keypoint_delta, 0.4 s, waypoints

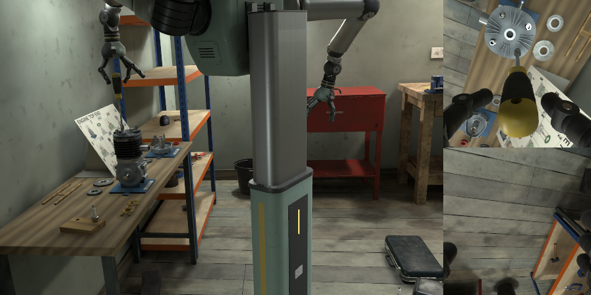R 419 394 1838, -23 96 13, -96 -21 -18, 117, tips 0 -68 145, 23 67 147, 0 67 147, -23 67 147. L -420 156 1624, 0 100 0, -98 0 -19, 45, tips 0 32 145, 23 -102 129, 0 -31 146, -23 -102 129. Base. Camera 596, -1 27 96, 100 5 0

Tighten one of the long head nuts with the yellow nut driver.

R500500500504501501496499499t500499500i500499500m500500500r500499500 L500500500534500450469499550t500500500i500500500m500499500r500501501 B500500500
